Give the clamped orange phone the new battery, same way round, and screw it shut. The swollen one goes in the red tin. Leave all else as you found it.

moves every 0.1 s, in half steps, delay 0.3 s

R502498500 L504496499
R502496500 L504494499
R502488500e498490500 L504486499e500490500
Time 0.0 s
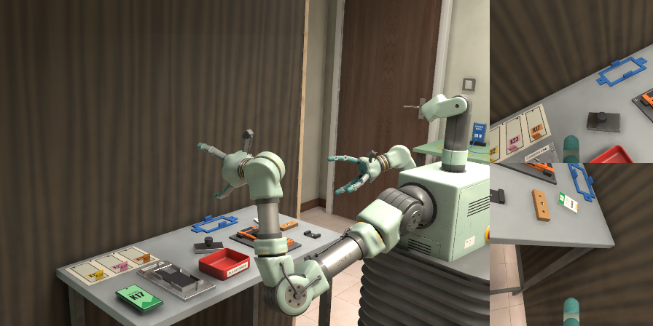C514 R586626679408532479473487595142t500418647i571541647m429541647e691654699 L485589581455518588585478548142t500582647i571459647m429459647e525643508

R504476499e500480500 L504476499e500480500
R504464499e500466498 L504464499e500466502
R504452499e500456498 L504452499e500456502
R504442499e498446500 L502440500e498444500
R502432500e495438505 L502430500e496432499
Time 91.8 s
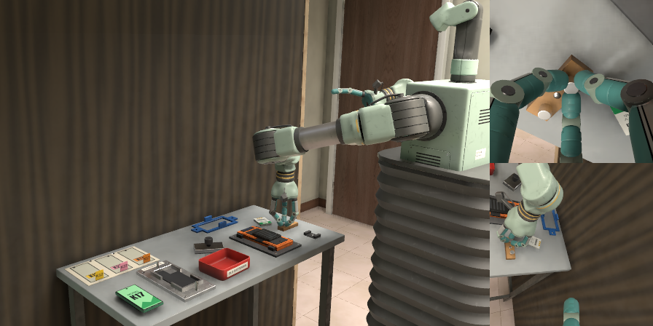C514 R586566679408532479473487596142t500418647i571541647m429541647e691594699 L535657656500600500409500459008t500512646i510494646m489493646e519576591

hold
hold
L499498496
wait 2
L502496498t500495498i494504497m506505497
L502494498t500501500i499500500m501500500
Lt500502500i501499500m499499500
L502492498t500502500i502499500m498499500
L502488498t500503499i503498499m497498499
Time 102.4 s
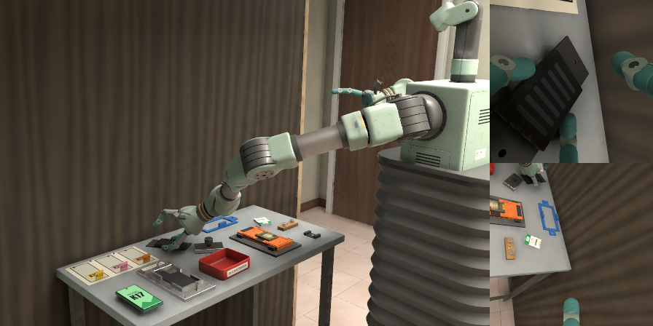C514 R586566679408532479473487595142t500418647i571541647m429541647e691594699 L439656619422558521443419515071t500546647i535476646m465475645e511576558

L525464502500504498500i498505501m502505501
L547454505497508496500t500495500i498505501e490462475
L580452506495516493500t500498500i499503500m501502500e488456461
L606454508493520491500t500494499i494505499m507505499e490456459
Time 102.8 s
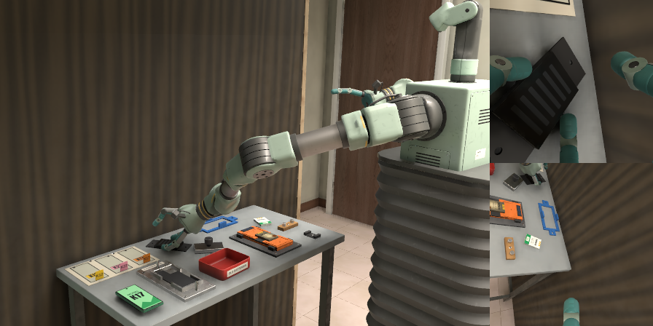C514 R586566679408533479473487595142t500418647i571541647m429541647e691594699 L439654619422558521443419514069t500544647i535476646m465477646e510575556

L629462509492524489500t500497500i497502500m503502500
L639466511492526489500t500493499i492505498m508505498
L644472513494528489500t500501501i503499501m496498501
L645478512495528491500m496498501
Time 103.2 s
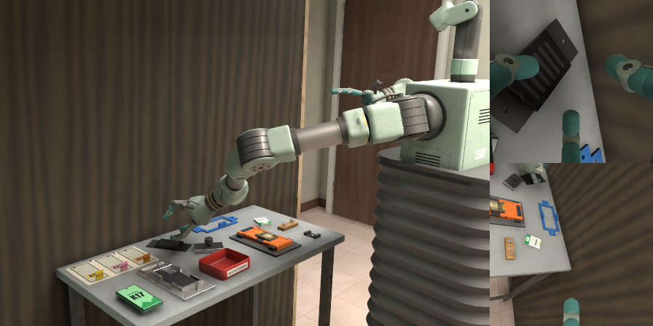C514 R586566679408532479473487595142t500418647i571541647m429541647e691594699 L452647620426562525442422521058t500538646i532481646m469482646e508568549

L645482512495526491500i505497501
L645486512495526491500t500502500
L645490512495526491500e499500508
L644494513497528490500e500506516
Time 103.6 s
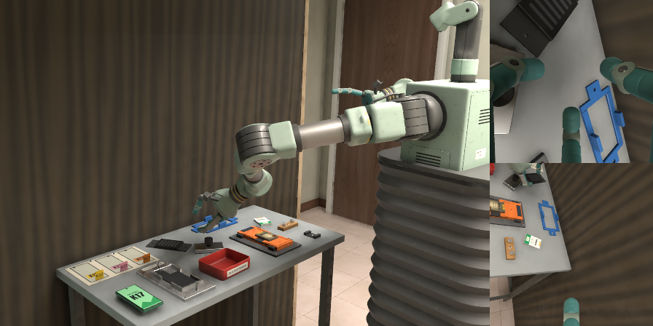C514 R586566679408532479473487595142t500418647i571541647m429541647e691594699 L474643623434567534441426533059t500538647i532482647m468481647e508565543

L642502513497528490500e500510524
L633510512497528492500
L615522511497524494500
L590528507497518494500
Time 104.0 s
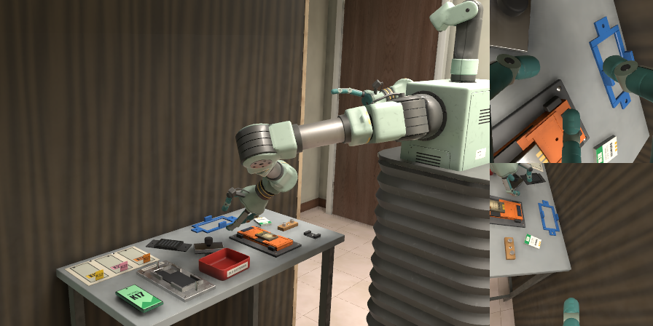C514 R586566679408532479473487595142t500418647i571541647m429541647e691594699 L497642625443571541443430543061t500539647i534480647m467481647e508566544

L555524504499512496500
hold
hold
L504498499
